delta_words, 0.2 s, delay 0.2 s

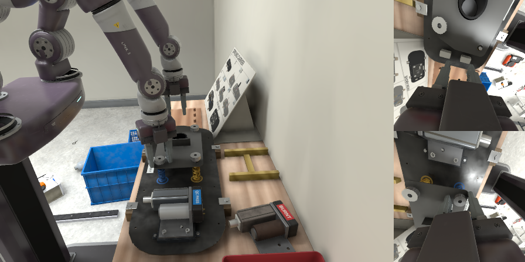R -122 422 610, -1 100 0, -92 -1 -40, 41. L -89 393 862, 1 100 -1, -99 1 -12, 41. Base. Camera 497, -2 48 88, 100 5 0

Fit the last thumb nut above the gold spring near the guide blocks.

R right 0 L left 61 down 20 away 68 ccw 11 tipleft 1 B500500500
